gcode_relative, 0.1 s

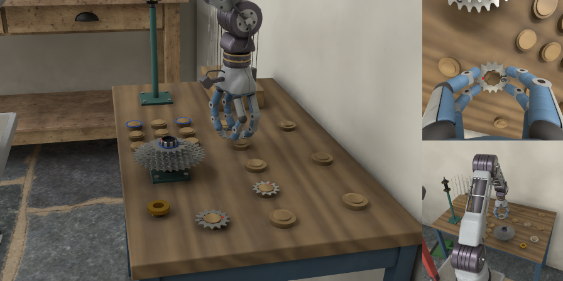R 887 90 54, -2 0 -100, -38 92 0, 44, tips 18 -29 146, 18 31 146, -18 30 146, -18 -31 147. Base. Camera 599 -937 519, 20 88 -42, 98 -22 1

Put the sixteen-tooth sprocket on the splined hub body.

G91 G1 X-18.1 Y-10.5 Z7.6 A-0.2 B0.4 C-10.9 S28.9
